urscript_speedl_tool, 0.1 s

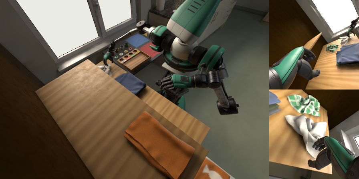R -334 922 1032, 3 100 0, -82 3 -57, 48, tips 15 16 124, 21 78 125, 4 78 125, -12 79 122, -28 81 109. L 149 553 406, -47 88 11, 85 48 -21, 41, tips 15 -19 124, 21 -75 125, 4 -75 125, -13 -76 122, -28 -78 109. Base. Camera 949, -5 81 58, 100 6 0

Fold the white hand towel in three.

speedl(in_tool([0.000, 0.000, 0.000, 0.00, 0.00, 0.00]), a=5) # right
rq_move(128) # right
set_thumb([0.000, 0.000, 0.000]) # right
set_index([0.000, 0.000, 0.000]) # right
set_middle([0.000, 0.000, 0.000]) # right
set_ring([0.000, 0.000, 0.000]) # right
set_little([0.000, 0.000, 0.000]) # right
speedl(in_tool([0.000, 0.000, 0.000, 0.00, 0.00, 0.00]), a=5) # left
rq_move(146) # left
set_thumb([0.000, 0.000, 0.000]) # left
set_index([0.000, 0.000, 0.000]) # left
set_middle([0.000, 0.000, 0.000]) # left
set_ring([0.000, 0.000, 0.000]) # left
set_little([0.000, 0.000, 0.000]) # left
set_base([0.000, 0.000, 0.00])
